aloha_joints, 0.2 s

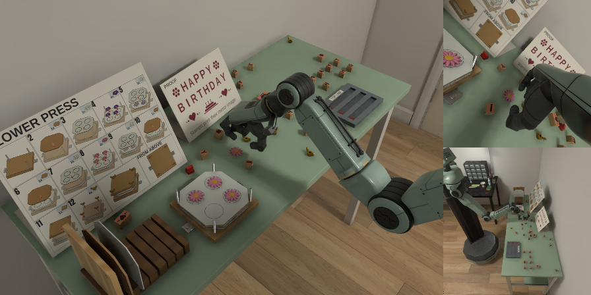R joints -48 26 98 5 -86 -11, 485 500 35, 5 0 -100, 51 86 2, 26, tips 22 25 129, 22 88 131, 8 52 89, -13 48 79. Torso joints 535. Base. Camera -359 512 823, 72 4 -69, 5 -100 -1
[-0.839, 0.460, 1.707, 0.081, -1.500, -0.187, 0.23, 0.022, 0.025, 0.129, 0.022, 0.088, 0.131, 0.008, 0.052, 0.089, -0.013, 0.048, 0.079, 0.535, 0.000, 0.000, 0.000]

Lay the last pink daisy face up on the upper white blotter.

[-0.855, 0.473, 1.634, 0.071, -1.439, -0.179, 0.23, 0.022, 0.025, 0.129, 0.022, 0.088, 0.131, 0.008, 0.052, 0.089, -0.013, 0.048, 0.079, 0.535, 0.000, 0.000, 0.000]
